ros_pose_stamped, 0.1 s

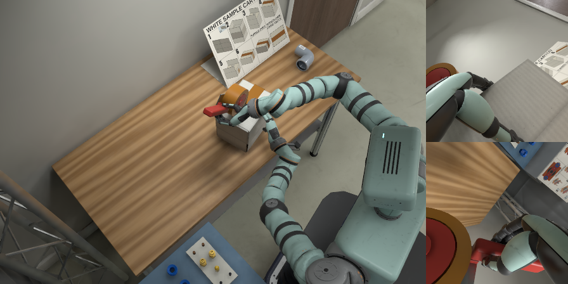R 605 -81 342, 96 -12 -25, 0 91 -41, 18, tips 13 22 104, 18 51 104, 4 56 106. L 531 -249 133, 80 -38 -46, -42 20 -89, 81, tips 13 10 103, 18 -92 103, 4 -92 104. Base. Camera 173 512 1419, 31 -38 -87, -81 -58 -4
right_pose: {position: {x: 0.6048, y: -0.0809, z: 0.3418}, orientation: {x: -0.127, y: 0.782, z: -0.169, w: 0.587}}
right_gripper: {position: 0.0182}
right_thumb: {thumb_x: 0.0125, thumb_y: 0.0224, thumb_z: 0.1044}
right_index: {index_x: 0.0176, index_y: 0.0507, index_z: 0.1044}
right_middle: {middle_x: 0.0045, middle_y: 0.0556, middle_z: 0.1055}
left_pose: {position: {x: 0.5307, y: -0.2490, z: 0.1330}, orientation: {x: -0.458, y: 0.723, z: -0.438, w: 0.276}}
left_gripper: {position: 0.0806}
left_thumb: {thumb_x: 0.0127, thumb_y: 0.0101, thumb_z: 0.1032}
left_index: {index_x: 0.0179, index_y: -0.0915, index_z: 0.1033}
left_middle: {middle_x: 0.0036, middle_y: -0.0921, middle_z: 0.1045}
base: {forward: 0.0000, left: 0.0000, turn_left: 0.000}

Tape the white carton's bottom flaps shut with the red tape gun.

right_pose: {position: {x: 0.6055, y: -0.0571, z: 0.3381}, orientation: {x: -0.129, y: 0.783, z: -0.171, w: 0.583}}
right_gripper: {position: 0.0029}
right_thumb: {thumb_x: 0.0276, thumb_y: 0.0586, thumb_z: 0.0862}
right_index: {index_x: 0.0168, index_y: 0.0367, index_z: 0.0984}
right_middle: {middle_x: 0.0041, middle_y: 0.0374, middle_z: 0.0971}
left_pose: {position: {x: 0.5318, y: -0.2492, z: 0.1285}, orientation: {x: -0.459, y: 0.726, z: -0.433, w: 0.273}}
left_gripper: {position: 0.0743}
left_thumb: {thumb_x: 0.0131, thumb_y: 0.0102, thumb_z: 0.1037}
left_index: {index_x: 0.0178, index_y: -0.0803, index_z: 0.1069}
left_middle: {middle_x: 0.0044, middle_y: -0.0809, middle_z: 0.1062}
base: {forward: -0.0001, left: 0.0001, turn_left: 0.000}
